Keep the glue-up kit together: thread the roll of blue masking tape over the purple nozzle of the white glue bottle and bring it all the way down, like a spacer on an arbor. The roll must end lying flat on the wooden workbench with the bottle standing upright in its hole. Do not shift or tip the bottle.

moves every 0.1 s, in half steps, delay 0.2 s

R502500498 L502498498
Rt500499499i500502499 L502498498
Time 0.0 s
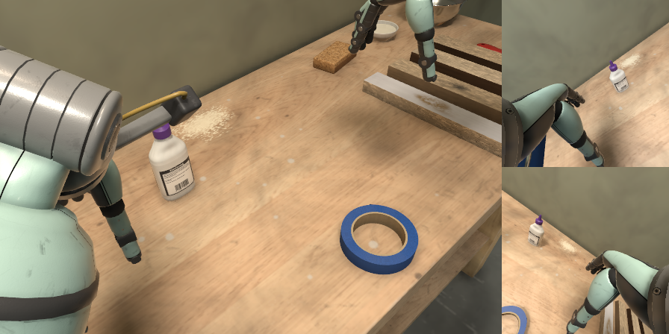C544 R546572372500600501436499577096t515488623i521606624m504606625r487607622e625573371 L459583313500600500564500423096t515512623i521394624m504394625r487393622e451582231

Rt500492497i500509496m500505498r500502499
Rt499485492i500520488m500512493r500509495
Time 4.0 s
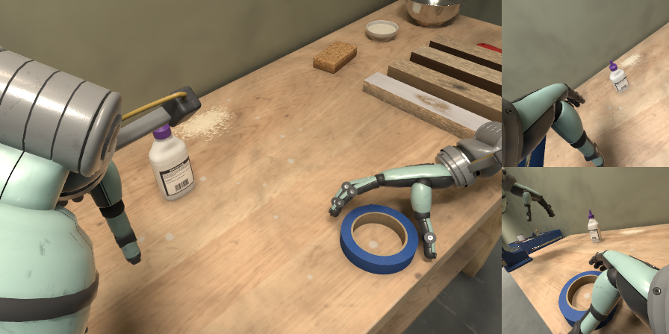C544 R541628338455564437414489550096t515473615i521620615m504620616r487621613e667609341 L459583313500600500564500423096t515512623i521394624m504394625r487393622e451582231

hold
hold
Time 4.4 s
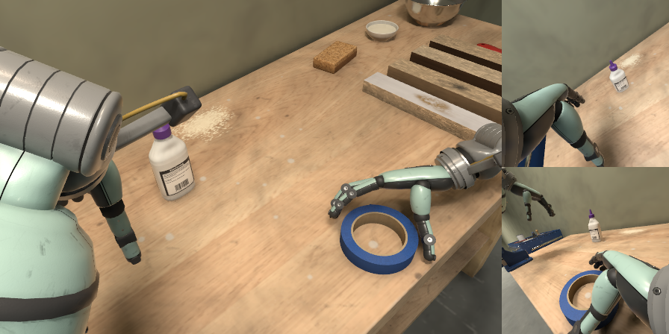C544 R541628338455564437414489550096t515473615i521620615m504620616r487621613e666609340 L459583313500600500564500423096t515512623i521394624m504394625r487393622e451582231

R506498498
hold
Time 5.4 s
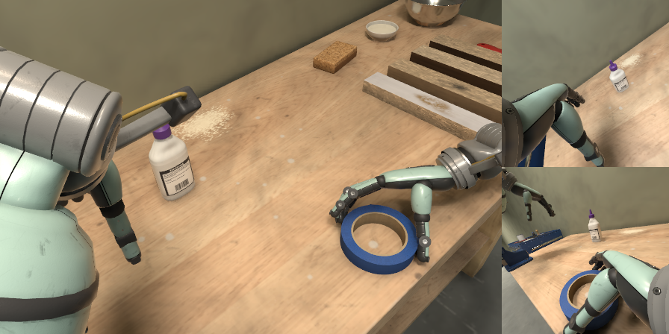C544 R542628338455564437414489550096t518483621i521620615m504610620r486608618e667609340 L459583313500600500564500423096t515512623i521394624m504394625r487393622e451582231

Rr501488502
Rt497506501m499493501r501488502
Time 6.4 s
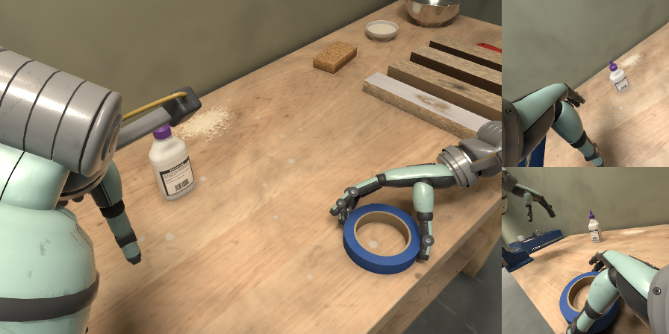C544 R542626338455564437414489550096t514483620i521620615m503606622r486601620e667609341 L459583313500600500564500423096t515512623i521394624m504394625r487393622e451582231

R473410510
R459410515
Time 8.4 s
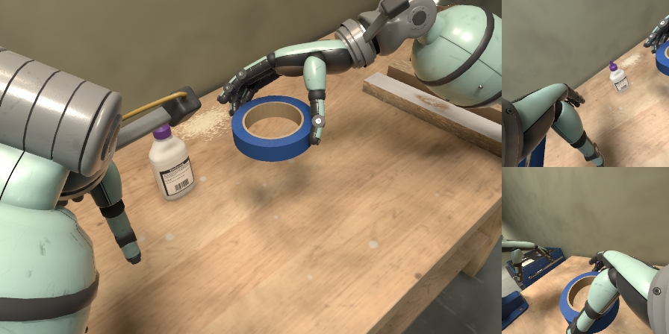C544 R500582354455562436414489550096t514483620i521620615m503606623r486601620e616601362 L459583313500600500564500423096t515512623i521394624m504394625r487393622e451582231

R404488533500502504500
R406494533
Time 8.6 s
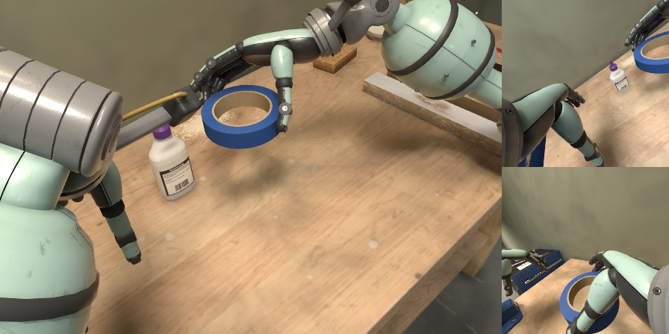C544 R490580359455562436414489550096t514483620i521620615m503606623r486601620e606598362 L459583313500600500564500423096t515512623i521394624m504394625r487393622e451582231

R410496533500502502500
R416500531
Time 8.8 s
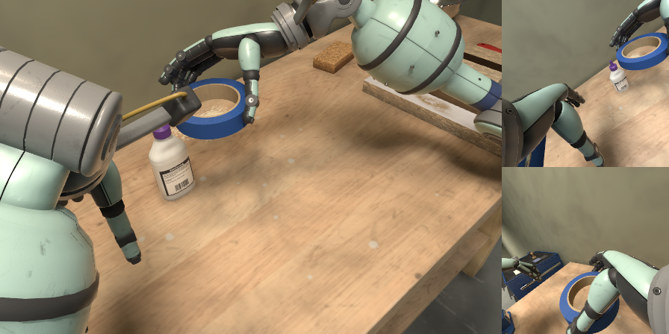C544 R479579363454562436414488549096t514483620i521620615m503606623r486601620e596595361 L459583313500600500564500423096t515512623i521394624m504394625r487393622e451582231

R432508523500502502500
R451518518
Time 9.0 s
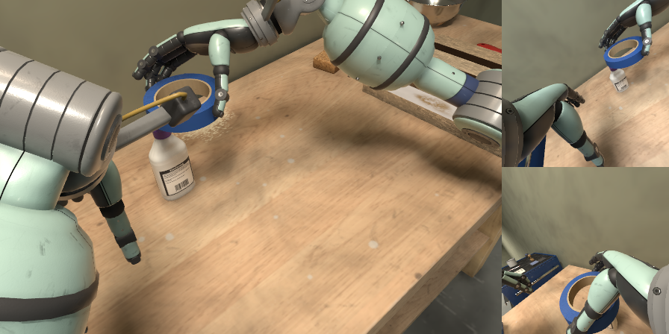C544 R470579367454561435414488549096t514483620i521620615m503606623r486601620e586590359 L459583313500600500564500423096t515512623i521394624m504394625r487393622e451582231

R471534510
R486548505
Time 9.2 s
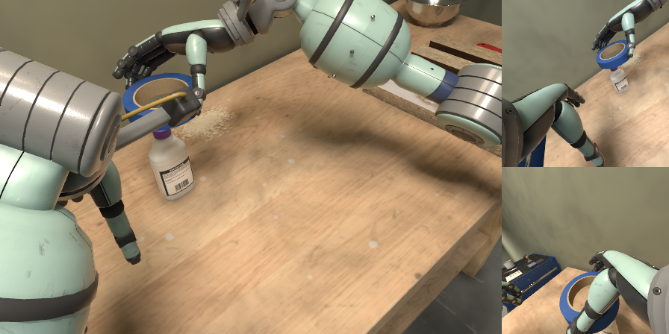C544 R462580369454561435414488549096t514483620i521620615m503606623r486601620e578586357 L459583313500600500564500423096t515512623i521394624m504394625r487393622e451582231

R496554500
R502550498
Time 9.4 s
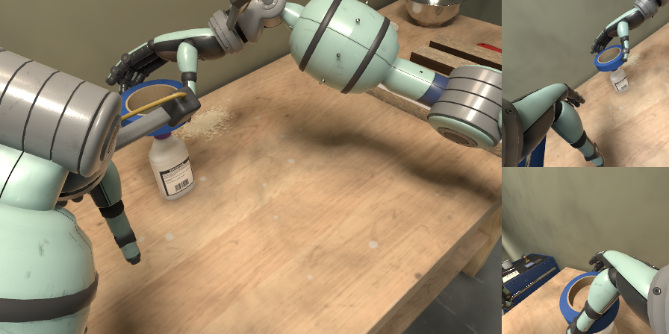C544 R459585371454561436414488550096t514483620i521620615m503606623r486601620e574585355 L459583313500600500564500423096t515512623i521394624m504394625r487393622e451582231

R504540498
R506530498
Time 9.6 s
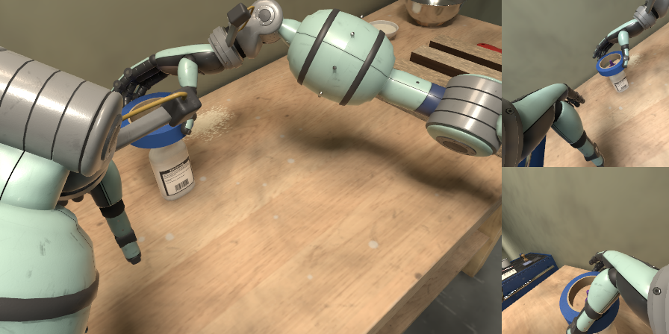C544 R458591371454561436414488550096t514483620i521620615m503606623r486601620e574588353 L459583313500600500564500423096t515512623i521394624m504394625r487393622e451582231

R506514496
hold
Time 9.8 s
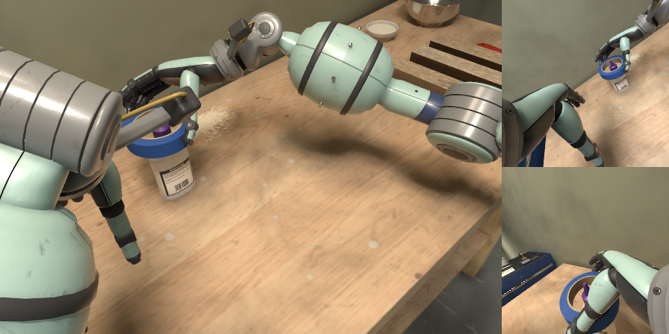C544 R458595371454561436414487550096t514483620i521620615m503606623r486601620e574590352 L459583313500600500564500423096t515512623i521394624m504394625r487393622e451582231

hold
hold
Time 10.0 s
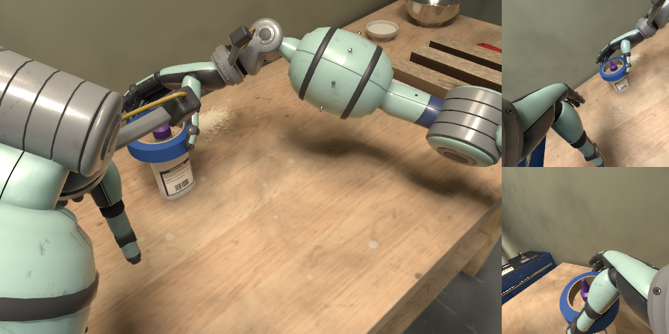C544 R458597371454561436414487550096t514483620i521620615m503606623r486601620e574591352 L459583313500600500564500423096t515512623i521394624m504394625r487393622e451582231

hold
R508508497
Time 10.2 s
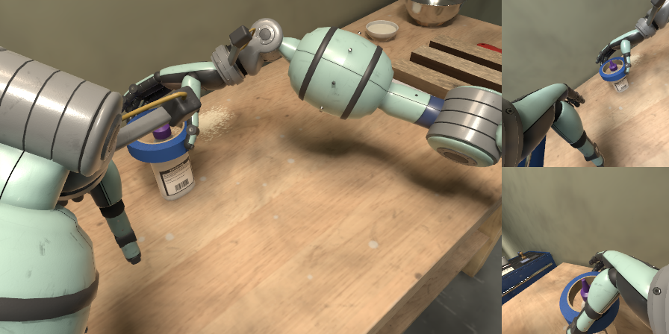C544 R458597371454561436414487550096t514483620i521620615m503606623r486601620e574591352 L459583313500600500564500423096t515512623i521394624m504394625r487393622e451582231

R510520497
R510534497
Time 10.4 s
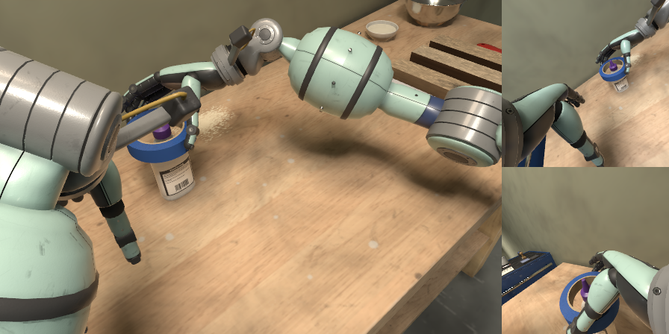C544 R458597371454561436414487550096t514483620i521620615m503606623r486601620e574591352 L459583313500600500564500423096t515512623i521394624m504394625r487393622e451582231

R508540497
R506546496
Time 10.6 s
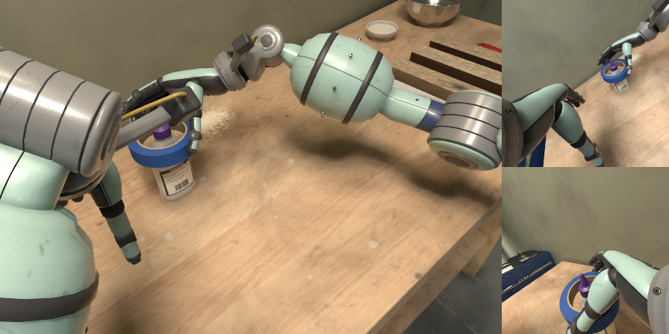C544 R459600371454561436414487550096t514483620i521620615m503606623r486601620e575593352 L459583313500600500564500423096t515512623i521394624m504394625r487393622e451582231

R504544496
R506546496
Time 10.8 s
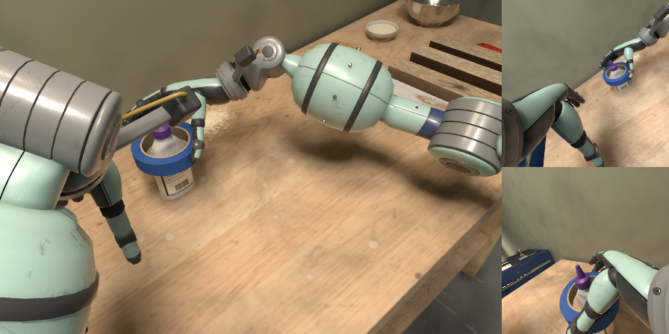C544 R459606371454561436414487550096t514483620i521620615m503606623r486601620e575595351 L459583313500600500564500423096t515512623i521394624m504394625r487393622e451582231

R506546496
R506544496
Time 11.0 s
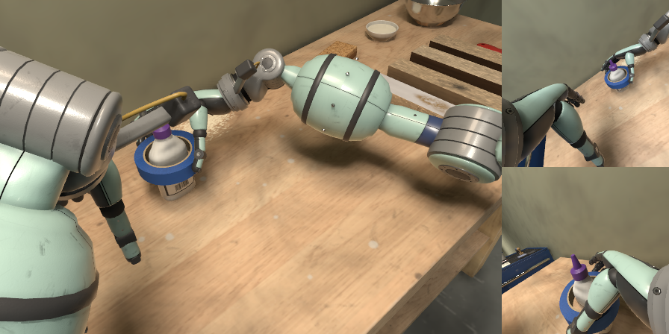C544 R459611371454561436414487550096t514483620i521620615m503606623r486601620e575597350 L459583313500600500564500423096t515512623i521394624m504394625r487393622e451582231

R506544496
R506540496
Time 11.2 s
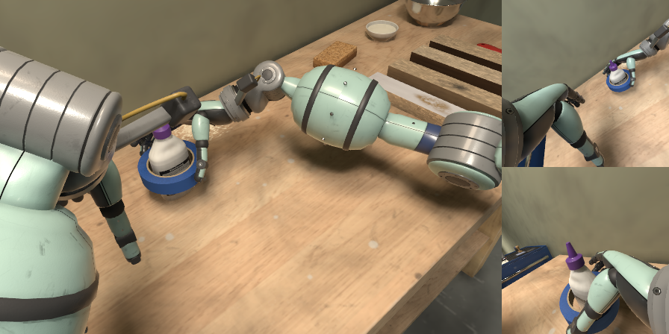C544 R459616371454561436414487550096t514483620i521620615m503606623r486601620e575599348 L459583313500600500564500423096t515512623i521394624m504394625r487393622e451582231

R508532493
R508524493
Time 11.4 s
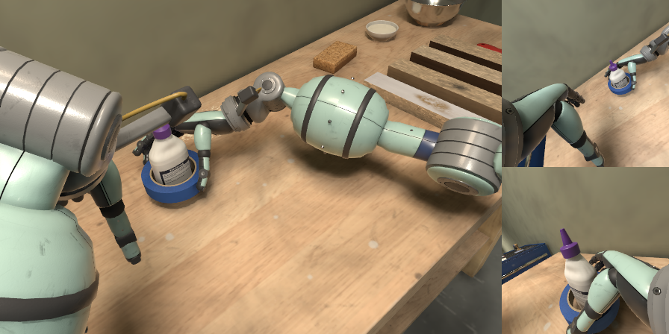C544 R459622371454561436414487550096t514483620i521620615m503606623r486601620e574601347 L459583313500600500564500423096t515512623i521394624m504394625r487393622e451582231

R508514495
R508502495
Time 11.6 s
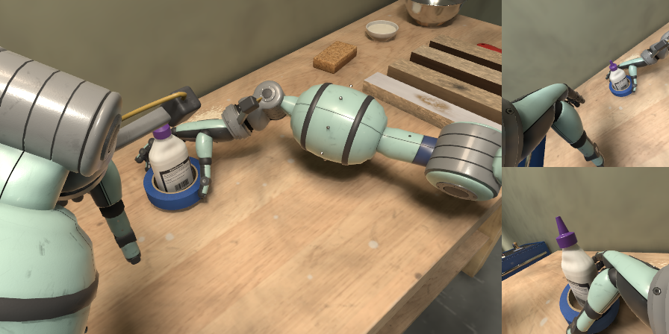C544 R459626371454561436414487550096t514483620i521620615m503606623r486601620e574602346 L459583313500600500564500423096t515512623i521394624m504394625r487393622e451582231

R508496495
hold
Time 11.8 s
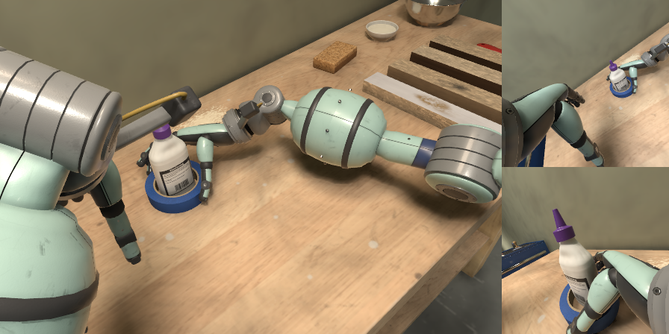C544 R459627371454561436414487550096t514483620i521620615m503606623r486601620e573602345 L459583313500600500564500423096t515512623i521394624m504394625r487393622e451582231

hold
Rt499505501m500498500r501494501
Rt499500500m500499500r500500501
Rt500499500i500501500m500501500r500501500
Rt500498499i500501499m500501499
Rt500499499i500502498m500501499r501500500
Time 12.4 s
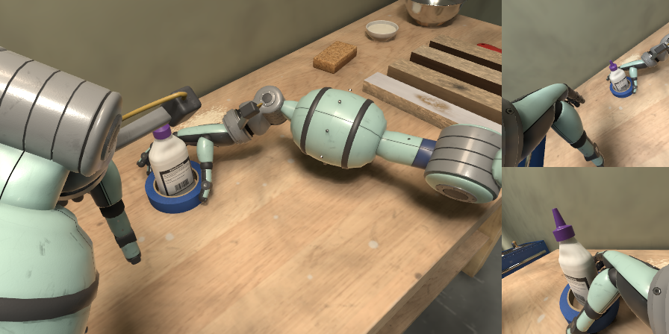C544 R459627371454561436414487550096t514482620i521621615m503607622r486603620e573602345 L459583313500600500564500423096t515512623i521394624m504394625r487393622e451582231

Rt500499499i500502498m500501499r500501500
Rt500495497i500505496m500505497r500504500
R508494497t500492495m501509496r501505501
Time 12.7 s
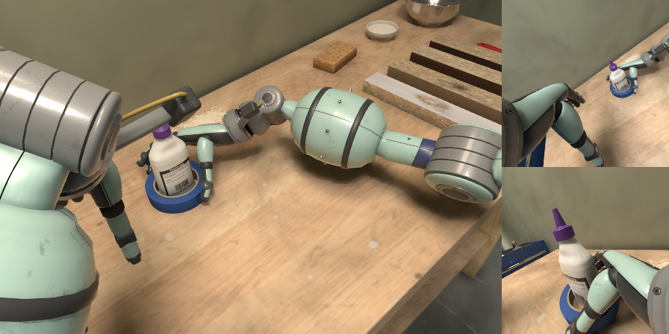C544 R459627371454561436414488550096t515481620i521621614m503608622r486603620e573602345 L459583313500600500564500423096t515512623i521394624m504394625r487393622e451582231

R512488503t501493496i500502498m501510496r501507499
R517480509t500497498i500499501r501508497
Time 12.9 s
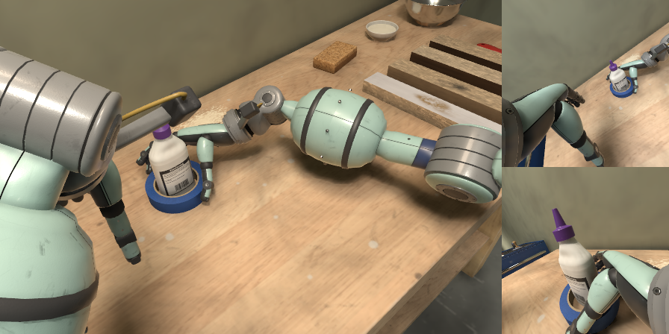C544 R459627371454561436414487550096t515480619i521624612m503609621r486605620e573602345 L459583313500600500564500423096t515512623i521394624m504394625r487393622e451582231

R526468520i500498502m501504499r501509495
R532456530i500497503r501508494e494460521
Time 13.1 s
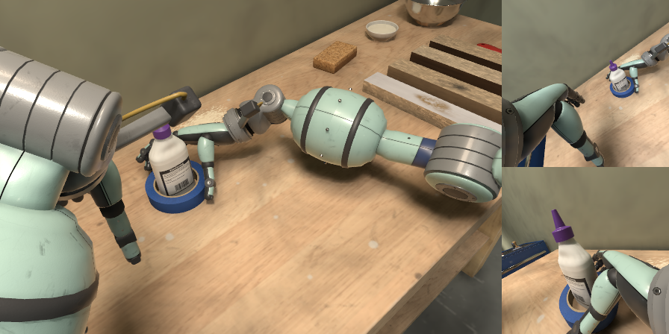C544 R459627372454561436414488550096t515474615i521626610m503616618r487609620e573602345 L459583313500600500564500423096t515512623i521394624m504394625r487393622e451582231

R537444539i500497502r500506495e496450526
R542434545i500497502
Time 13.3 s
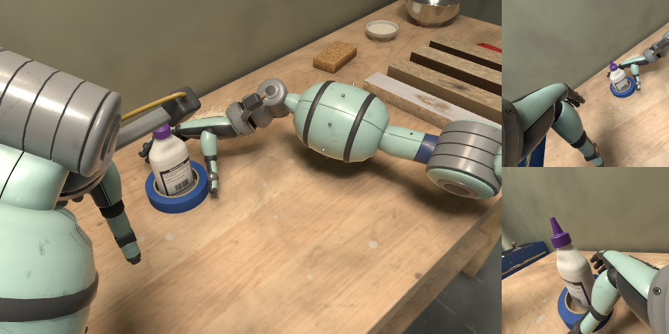C544 R461624374454561436414487550096t515473615i521625611m504619617r487615617e575601347 L459583313500600500564500423096t515512623i521394624m504394625r487393622e451582231

R542426545i500497502r500502499
R539424539
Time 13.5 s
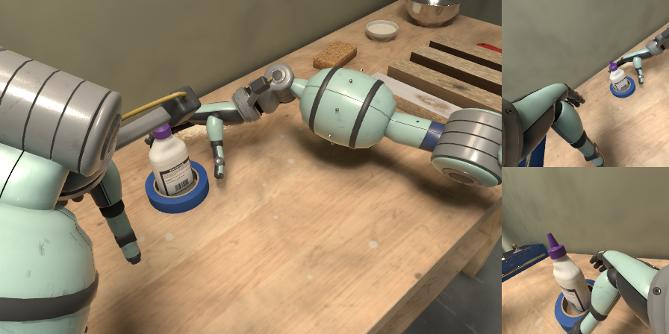C544 R465619379454561436414487550096t515474615i521623613m504620617r488619614e577598351 L459583313500600500564500423096t515512623i521394624m504394625r487393622e451582231

R533432532
R528444524
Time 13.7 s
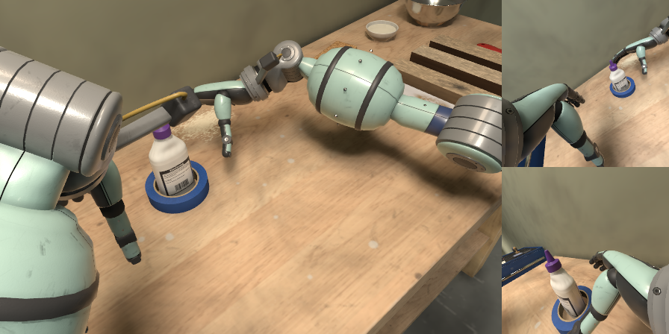C544 R469611385454561436414487550096t515473615i521621614m504620617r487621612e579595354 L459583313500600500564500423096t515512623i521394624m504394625r487393622e451582231

R521458516
R515472509
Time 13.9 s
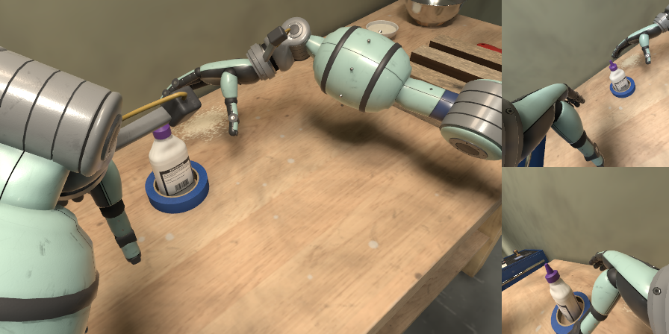C544 R472604389454561436414487550096t515473615i521620615m504620617r488621612e581591356 L459583313500600500564500423096t515512623i521394624m504394625r487393622e451582231

R510484501
hold
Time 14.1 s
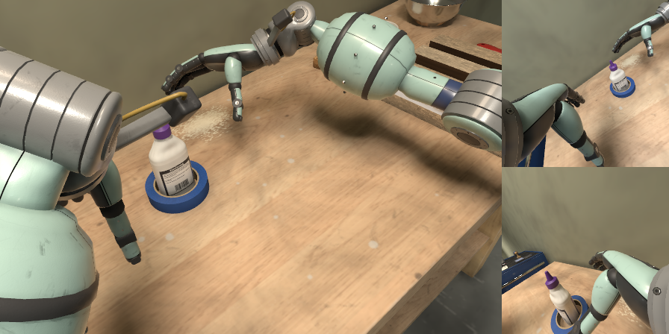C544 R474599391454561436414487550096t515473615i521620615m504620617r488621612e581588358 L459583313500600500564500423096t515512623i521394624m504394625r487393622e451582231

hold
hold
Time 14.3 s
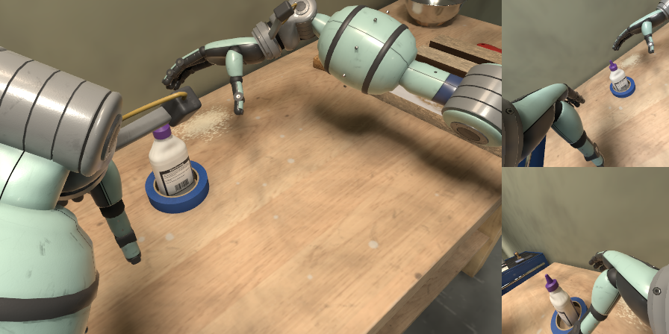C544 R474598392454561436414488550096t515473615i521620615m504620617r488621612e581587358 L459583313500600500564500423096t515512623i521394624m504394625r487393622e451582231

R506496494
hold
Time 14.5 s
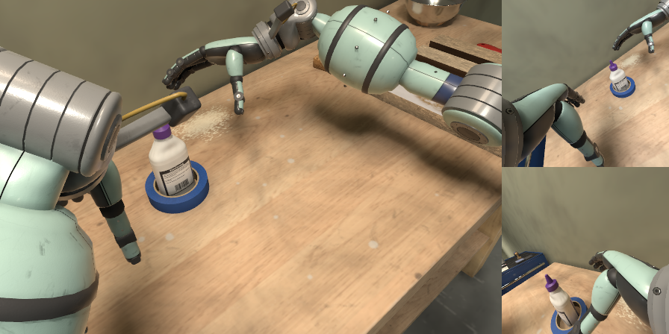C544 R474598392454561436414488550096t515473615i521620615m504620617r488621612e581587358 L459583313500600500564500423096t515512623i521394624m504394625r487393622e451582231

hold
hold
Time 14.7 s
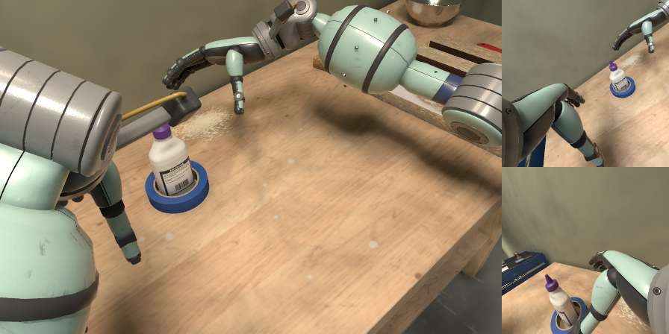C544 R474598392454561436414488550096t515473615i521620615m504620617r488621612e581587358 L459583313500600500564500423096t515512623i521394624m504394625r487393622e451582231

hold
hold
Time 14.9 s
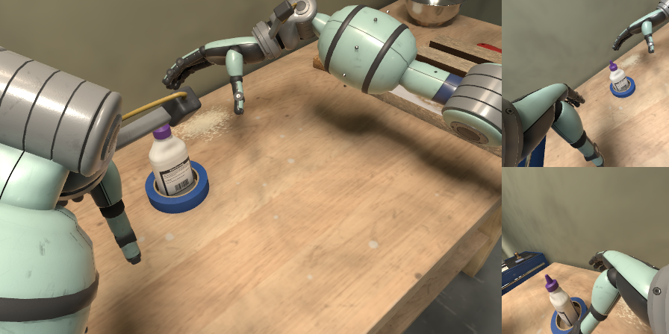C544 R474597392454561436414488550096t515473615i521620615m504620617r488621612e581587358 L459583313500600500564500423096t515512623i521394624m504394625r487393622e451582231

hold
hold
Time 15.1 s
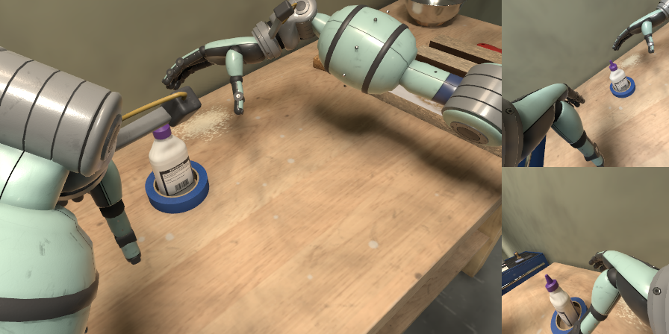C544 R474597392454561436414488550096t515473615i521620615m504620617r488621612e581587358 L459583313500600500564500423096t515512623i521394624m504394625r487393622e451582231

done
